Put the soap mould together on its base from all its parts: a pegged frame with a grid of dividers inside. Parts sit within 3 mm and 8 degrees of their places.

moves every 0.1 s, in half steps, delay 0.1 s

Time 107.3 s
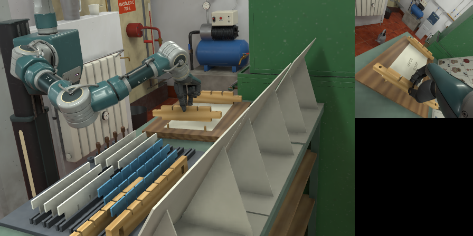C520 R503612589502600499536500593009t515536624i523560625m506560625r490543556l478542551e426586532

hold
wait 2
R498500501
hold
hold
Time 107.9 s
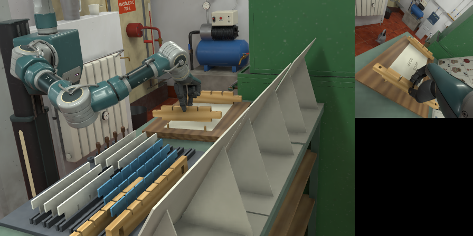C520 R503612589501600499536500593009t515536624i523560625m506560625r490543556l478542551e426586532

hold
R496510501505498503500
R494518502509496503500
R496516501
R499504503503500501500
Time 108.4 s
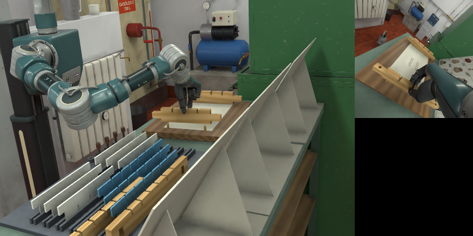C520 R502614589500600502535498594009t515536624i523560625m506560625r490543556l478542551e426588532

hold
hold
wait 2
R497498503500498500500
hold
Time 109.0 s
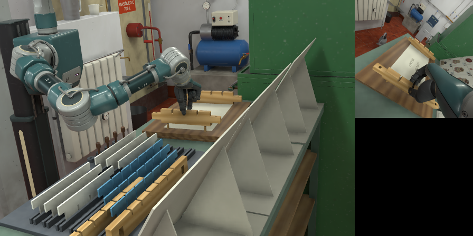C520 R502615589499600504535497594009t515536624i523560625m506560625r490543556l478542551e426589532

R497502503
R499506503
R499510503
R499510503
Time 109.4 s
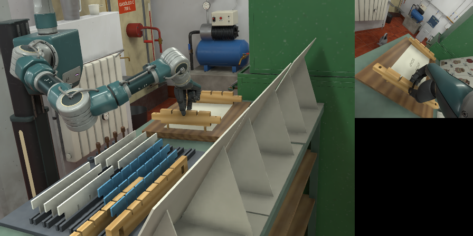C520 R502615589499600504534497594009t515536624i523560625m506560625r490543556l478542551e425589532

R499510503
R499508503
R499508503
R499508503
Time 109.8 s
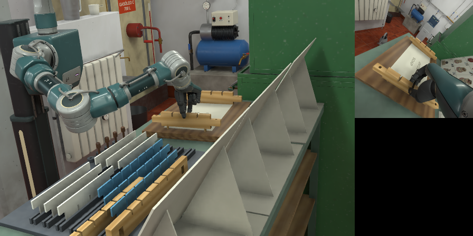C520 R502618589499600504534497594009t515536624i523560625m506560625r490543556l478542551e425590532

R499510503
R499510503
R499508503
R499508503
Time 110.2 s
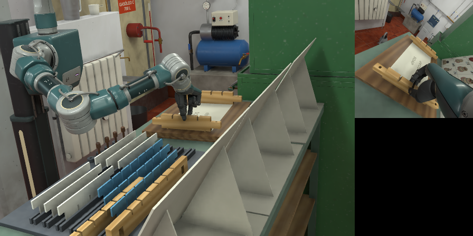C520 R502620589499600504534497594009t515536624i523560625m506560625r490543556l478542551e425591532

hold
R499498503
hold
hold
hold
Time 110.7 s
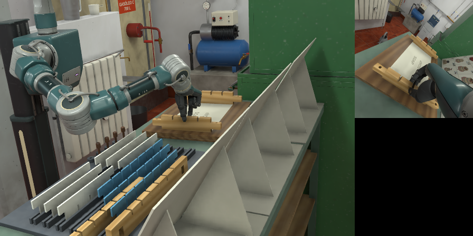C520 R502621589499600504534497594009t515536624i523560625m506560625r490543556l478542551e425591532

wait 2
R497500503t501521492i499488495m499489495
Rt500509497i500495498m500495498
Rt500499500i500501500m500501500
Rt500499500
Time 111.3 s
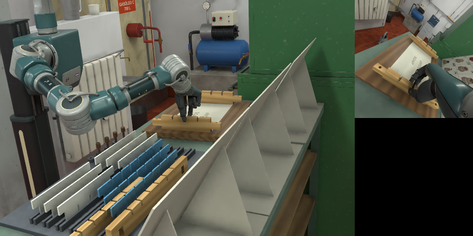C520 R502621589499600504534497594010t515535624i524560625m506560625r490543556l478542551e425592532

Rt500499500i499502500m500502500
Rt500499500i499502500m500502500
Rt500497500i500504500m500504500
R499498503i500503500m500503500
Rt500497500i500501500m500501500r500499501l500499501
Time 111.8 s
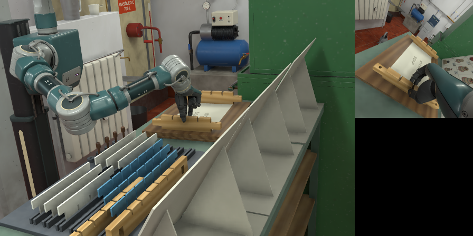C520 R502621589499600504534497594017t514532624i523564625m506564625r490543556l478542551e425592532

Rr500499502
Rt501498500i501499500r500498506l501498505
Ri501500500r500499504l501499504
R499498503r501497505l501498504
R499476503r501498503l501499503
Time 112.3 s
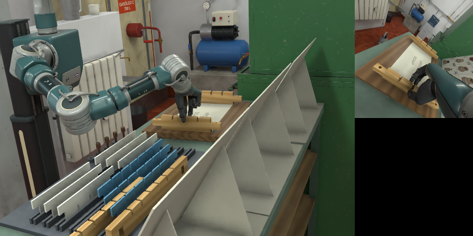C520 R502621589499600504534497594020t515529624i524565625m506564625r490541560l478540555e425592532

R498450501t500501500i500499500r500500505l501500504
R493432479498510501500t500504500i500498500m500499500
R487432452498522501500t500501500i500499500m501500500
R483450426500532500500l500500501
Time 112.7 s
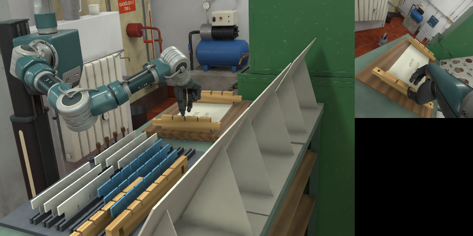C520 R502613588499600503536497593019t515530624i524564625m506564625r490540565l479539559e425588531

R481472414500536500500
R480492410498540501500
R480496410498540501500
R480498410498540501500e434488464
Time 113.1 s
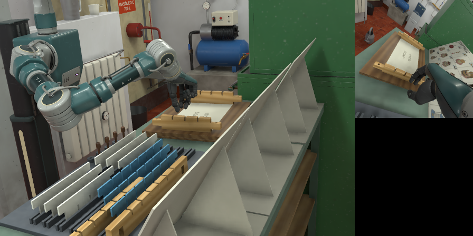C520 R498606571500600503558498582019t515530624i524564625m507564625r490540566l479539560e415585523

R479498408499540498500e437484467
R479498408499538498500
R480498410498538501500
R480498410498540501500
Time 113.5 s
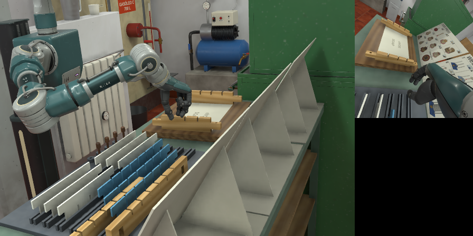C520 R495606552501600503578497563019t515530624i524564625m507564625r490540566l479539560e401582516

R480498410498540501500
R479498408498540501500
R480498410498540501500
R480498410497540499500
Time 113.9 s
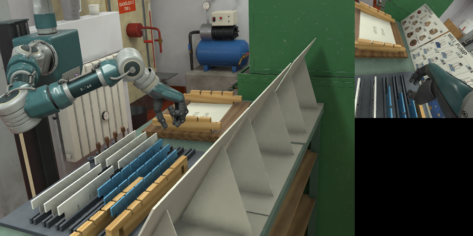C520 R491606532501600502592498538019t515530624i524564625m507564625r490540566l479539560e391580513

R478498410497538499500
R480498410500538500500
R480498410500540500500e471484495
R480498410498540501500
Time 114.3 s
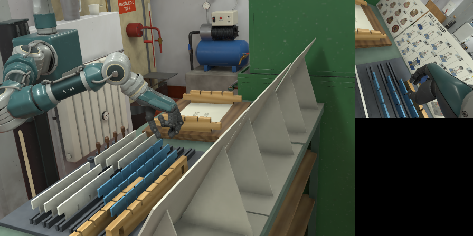C520 R487605513501600502599498512019t515530624i524564625m507564625r490540566l479539560e384578511

R480496410498540501500
R480498410498540501500
R480500410497540499500
R478510412497538499500
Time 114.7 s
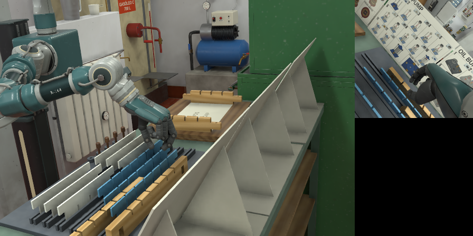C520 R484605494501600501599499483019t515530624i524564625m507564625r490540566l479539560e380575510

R479522414498538501500
R486538435498528501500
R493548464498516501500
R496538489
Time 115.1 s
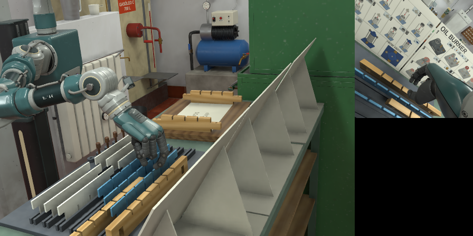C520 R480610476501600500591499459019t515530624i524564625m507564625r490540566l479539560e380576510

hold
R497500503
hold
R499500504500502500500
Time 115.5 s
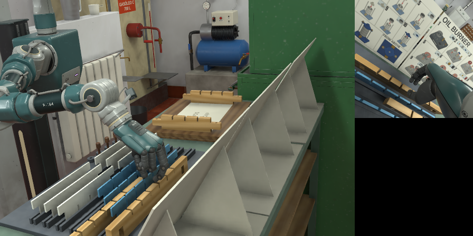C520 R480615474501600500590499457019t515530624i524564625m507564625r490540566l479539560e379577511

R499512504
R498528507
R497540505502500499500
R499540504
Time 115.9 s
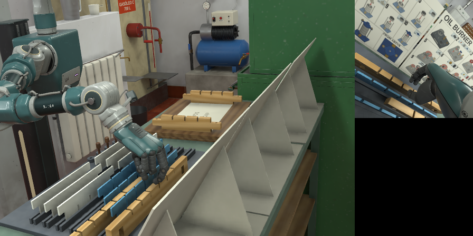C520 R480618475501600500590499456019t515530624i524564625m507564625r490540566l479539560e379578511

R499528503
hold
hold
Rt500501500i500498500m500499500
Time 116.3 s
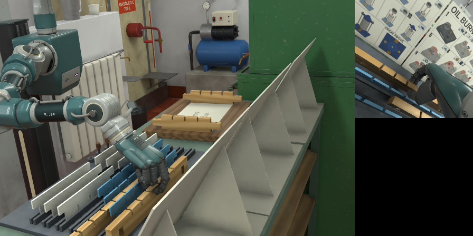C520 R480624475501600501590499456019t515530624i524564625m507564625r490540566l479539560e378579511

Rt500504500i500495500m500496500
hold
Rt500504500i500494500m500495500
Rt500499500i500499500m500495500
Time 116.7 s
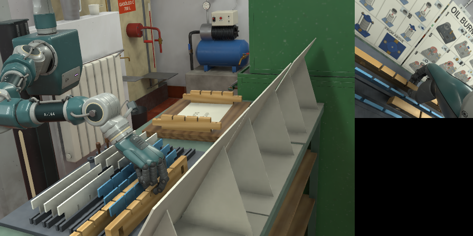C520 R480624475502600501590499456013t515532624i524560626m507561625r490540566l479539560e378579511

Rt500502499i499498499m499499499
Rt501514496i498493498m499496498r500500498l500500498
Rt503525491i498489496m499492496r500500497
Rt503529488i498486494m499488494l501500497
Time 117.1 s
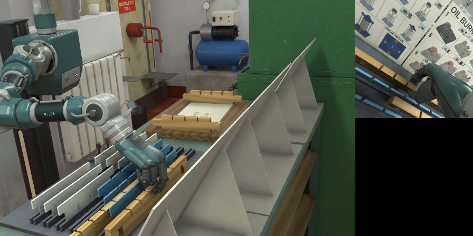C520 R480624475502600501590499456012t515533624i523559626m506560625r490540566l479539559e378579511

Rt503526489i498485494r500500497l501501497
Rt503526489i497484494m499487494r500500497
Rl500500498
Rr500500497l500500498
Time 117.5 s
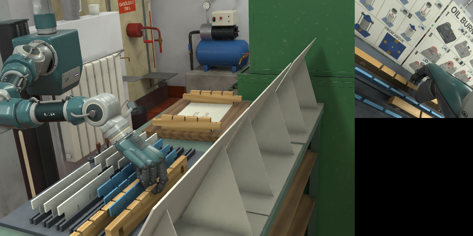C520 R480624475502600501590499456009t515535624i524559626m505559625r490540561l479540555e378579511

hold
Rr500501497l500501498
R497488503
R497462503r500501498l500501498
R499430504
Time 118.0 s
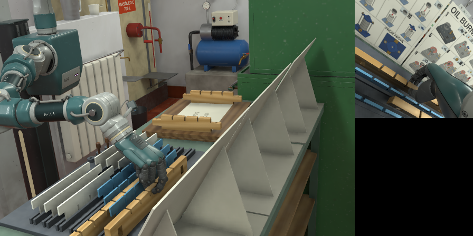C520 R480623475501600501590499456009t515535624i523559626m505559625r490541558l478541553e378579511

R500402506e514476498
R505396517t503527489r500501499l500501499e518474498
R520406544
R536432573
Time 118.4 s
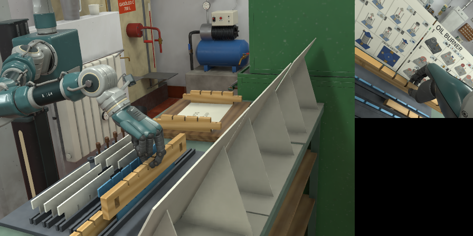C520 R481604477502600500590499456009t515535624i523559626m505559625r490542557l478542551e380575510

R546458592r499501499
R550480599500498500500
R552492603
R552496603
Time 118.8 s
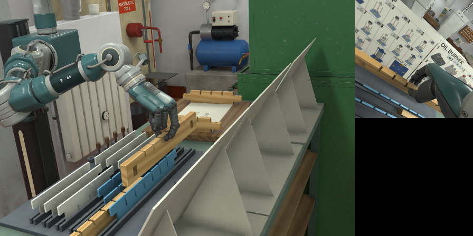C520 R490597495502600501590499457009t515535624i523559626m505559625r490543556l478542551e387574511

R552498605501498502500e555504514
R552498605
R552498605
R552498603500498500500
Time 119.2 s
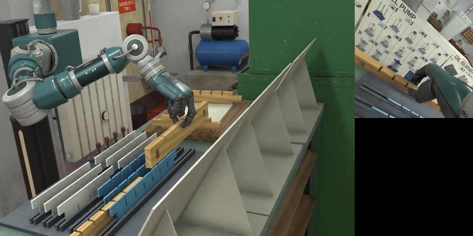C520 R501597516501600501591500458009t515535624i523559626m505559625r490543556l478542551e399576514

R554498603
R554498603
R552498603500498500500
R552498603e570498543
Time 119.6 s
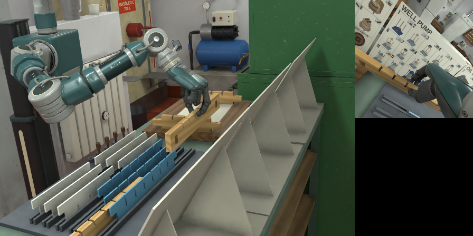C520 R511597534501600501591500459009t515535624i523559626m505559625r490543556l478542551e413577520

R552498603e570496547
R552496605e571492553
R550498606500498500500t502526489
R552498603
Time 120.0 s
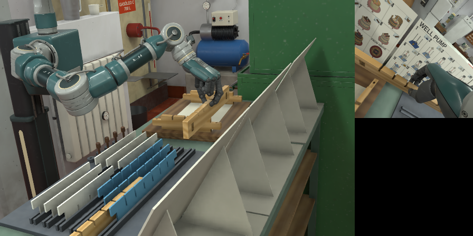C520 R523597558500600501592500460009t515535624i523559626m505559625r490543556l478542551e427577530

R552498603
R550498604498498501500
R550498606
R550498604
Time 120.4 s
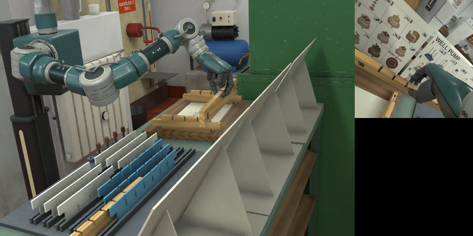C520 R533597579499600501592501461009t514535624i523558626m505559625r490543556l478542551e441575544

R550500604500498500500e551480589
R552504603e547476594
R549514602
R544534591499498498500
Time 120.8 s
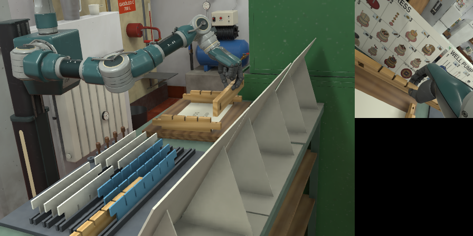C520 R544598599499600501592501462009t514535624i523558626m505559625r490543556l478542551e452571562

R532562568
R519582540e509524541
R507580517e500520513
R501558502
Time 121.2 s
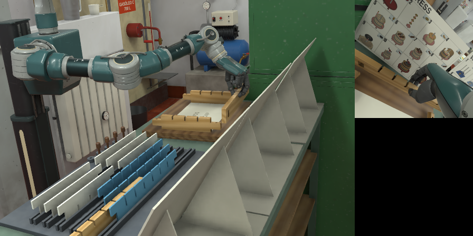C520 R550611612499600501593501463009t514535624i523558626m505559625r490543556l478542551e456574577

R497530499
hold
hold
hold
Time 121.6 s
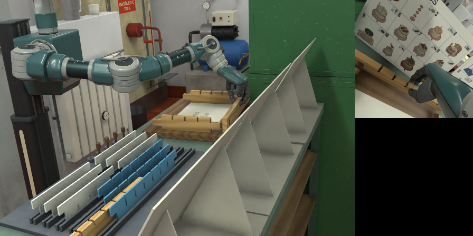C520 R550617612500600501593501463009t514535624i523558626m505559625r490543556l478542551e456576577

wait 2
R496500501
R494502502
R491504505499502498500
R492504507
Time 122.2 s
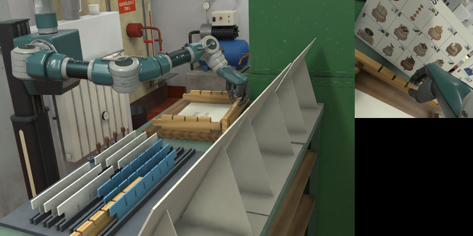C520 R550618612500600501593501463009t514535624i523558626m505559625r490543556l478542551e456576576

R492506507501502497500
R492506507501500497500
R491506505
R495504504499500498500
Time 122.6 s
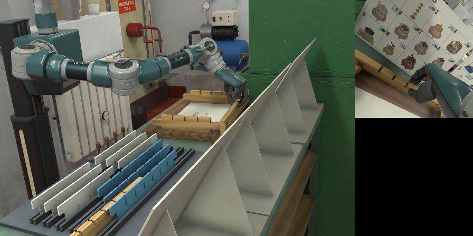C520 R549619613501600502592500462009t514535624i523558626m505559625r490543556l478542551e455578575

R496504501
R499504503
R499504503
hold
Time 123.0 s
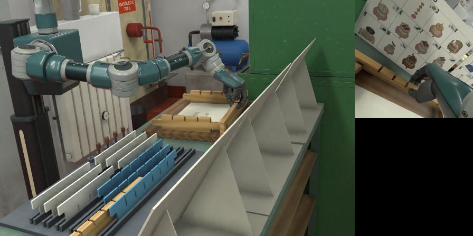C520 R548621613502600502592499462009t514535624i523558626m505559625r490543556l478542551e455579574

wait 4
R497504503
R497508503
R499498503i497484493
hold
hold
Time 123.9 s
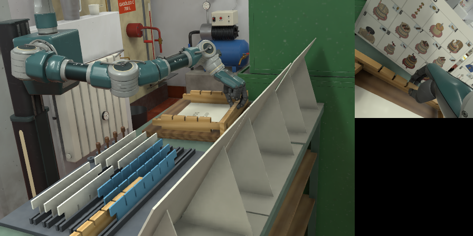C520 R548621613502600502592499462009t514535624i523558626m505559625r490543556l478542551e455579575

hold
hold
hold
R491498505
R485498507498502501500
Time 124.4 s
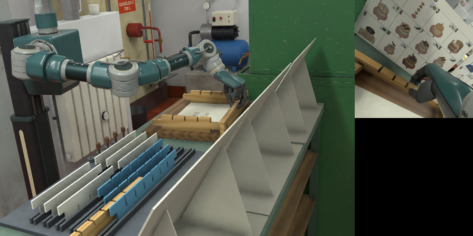C520 R549621613502600502592499462009t513535624i522558625m505559625r490543556l478542551e455579575

R483500507
R485500507
hold
hold
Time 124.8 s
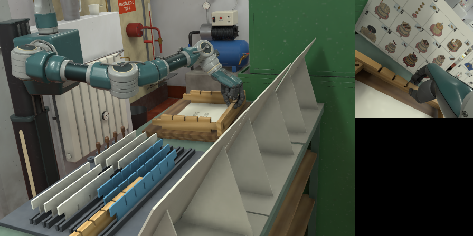C520 R546621614502600501592499461009t513535624i522558625m505559625r490543556l478542551e454580574

hold
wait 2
R496498501
R493498504
R489498506
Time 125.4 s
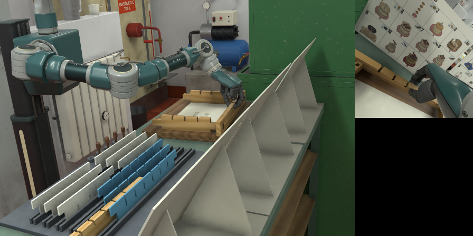C520 R546621614501600501592499461009t513535624i522558625m505559625r490543556l478542551e454580573

R487498506
R487498504
R487498506
R487498506
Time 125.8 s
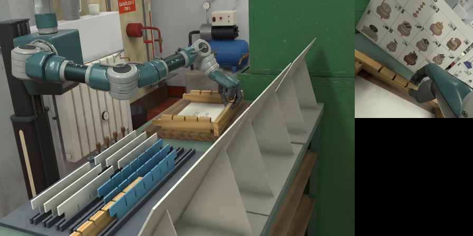C520 R543621615502600501592499461009t513535624i522558625m505559625r490543556l478542551e454580572

R487500506
R487500506
R485500507
R485500507
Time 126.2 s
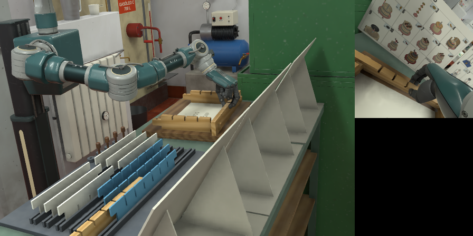C520 R541621616502600501592499461009t513535624i522558625m505559625r490543556l478542551e453581571

R487500506
R487498506
R491498505500500500500
hold
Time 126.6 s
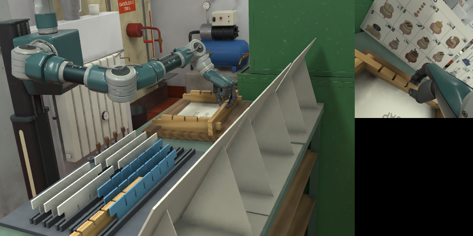C520 R539621617502600501592499461009t513535624i522558625m505559625r490543556l478542551e453582570

hold
Rt502513496i499492497m500493497
Rt500499500i500499500m500499500
Ri500501500m500501500
Rt500499500i500501500m500501500
Rt500499500i500502500m500502500
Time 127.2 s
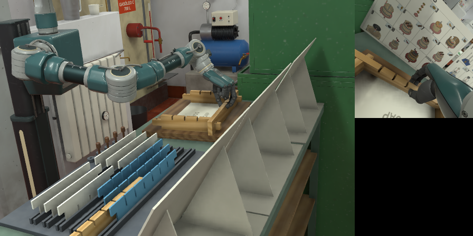C520 R539621617502600501592499461013t513533624i523560626m505561626r490543556l478542551e453582570

Rt500498500i500502500m500502500
Rt500496499i499504499m500504499
Rt500497500i499503500
Rt501498500i500502500m500501500r500498502l500499501
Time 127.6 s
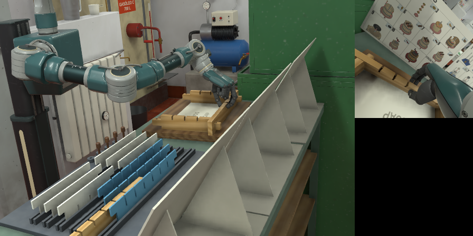C520 R539621617502600501592499461019t513530624i522563625m505564625r490543556l478542551e453582570

Ri501501500m501500500r500498506l501498505
Rr500500505l500499503
Rt501500500i501500500r500500503l501498505
R499484503i501500500r500500502l501499504
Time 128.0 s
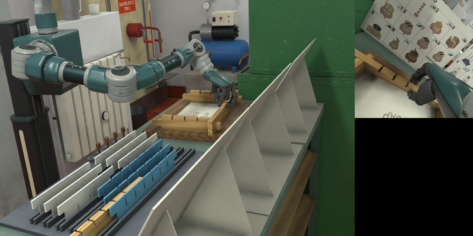C520 R539621617502600501592499461021t514529624i523565625m506565625r490541561l478540555e453582570

R499458503r500500502
R489436487r500500502
R472432457r500500502l500500502e489470453
R457446423r500500502e473478422
